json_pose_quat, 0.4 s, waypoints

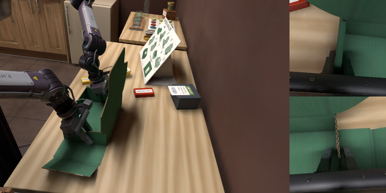R 470 -121 34, 49 1 -87, 2 -100 0, 25. L 479 125 21, 40 6 -91, 2 -100 -5, 13. Base. Camera 664 -585 608, -3 80 -60, 99 11 11
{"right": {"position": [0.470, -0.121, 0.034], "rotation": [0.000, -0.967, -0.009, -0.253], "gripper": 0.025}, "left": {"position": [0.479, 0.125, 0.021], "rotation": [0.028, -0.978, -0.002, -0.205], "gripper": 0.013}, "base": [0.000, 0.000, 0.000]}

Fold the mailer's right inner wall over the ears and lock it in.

{"right": {"position": [0.455, -0.163, 0.104], "rotation": [0.001, -0.966, -0.010, -0.259], "gripper": 0.014}, "left": {"position": [0.479, 0.125, 0.013], "rotation": [0.003, -0.977, -0.012, -0.214], "gripper": 0.000}, "base": [0.000, 0.000, 0.001]}
